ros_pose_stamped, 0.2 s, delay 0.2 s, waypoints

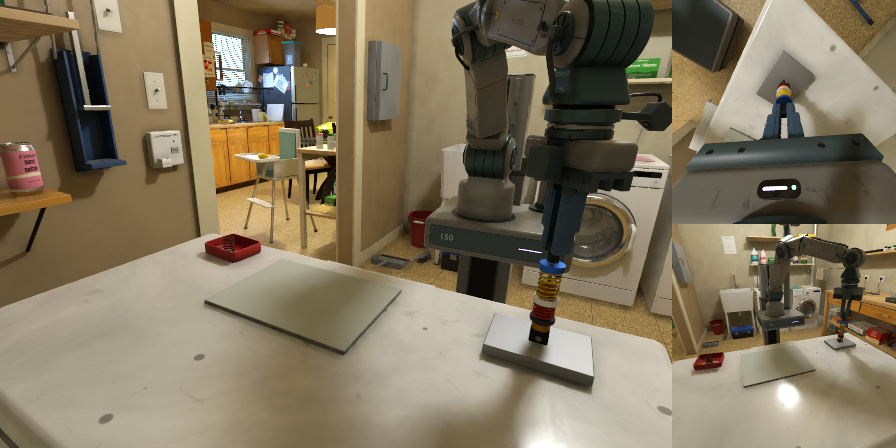R 641 167 151, 0 -1 -100, 78 63 0, 8. Camera 1136 150 307, -83 -48 -30, -50 87 0
pose: {position: {x: 0.6411, y: 0.1670, z: 0.1512}, orientation: {x: 0.431, y: 0.902, z: -0.002, w: 0.002}}
gripper: {position: 0.0078}

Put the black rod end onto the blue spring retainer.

pose: {position: {x: 0.6411, y: 0.1672, z: 0.1496}, orientation: {x: 0.740, y: 0.672, z: -0.001, w: 0.002}}
gripper: {position: 0.0000}
